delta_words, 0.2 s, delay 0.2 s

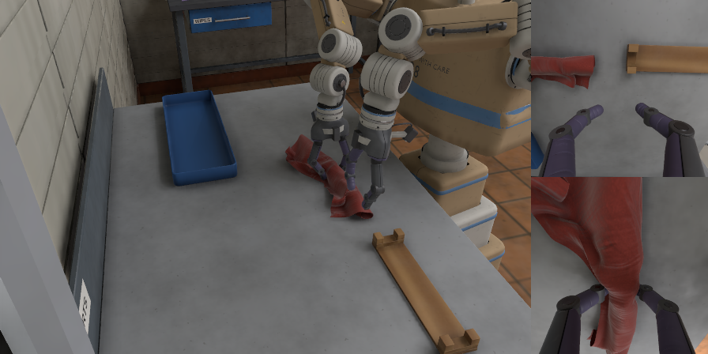R 134 663 988, 4 99 -10, 95 0 30, 19, tips 0 -17 146, 0 18 147. L 160 554 754, -13 99 -4, 29 0 -96, 46, tips 0 32 146, 0 -31 146. Base. Camera 679, -2 56 83, 100 4 0

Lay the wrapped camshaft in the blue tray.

R left 1 up 13 near 1 tipaway 0 close 15t500517493i500475489 L right 0 close 1i500500500
